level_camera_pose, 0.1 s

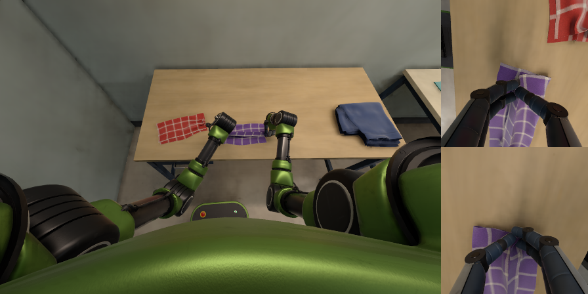R 276 817 476, 0 100 -1, 24 -1 -97, 0, tips 0 -7 145, 12 4 147, -12 7 147. L 11 776 450, 0 100 5, -11 -5 99, 0, tips 0 9 144, 12 -2 146, -12 -3 146. Base. Camera 1661, 0 91 42, 100 0 0
R569704369500600499524499403000t500500500i500500500m500500500 L503694362500600505489495599000t500500500i500500500m500500500 B500500500

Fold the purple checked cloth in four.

R569705369501600498525498403000t500515493i500488494m500488495 L503694363500600505489495599000t500489495i500509495m500509496
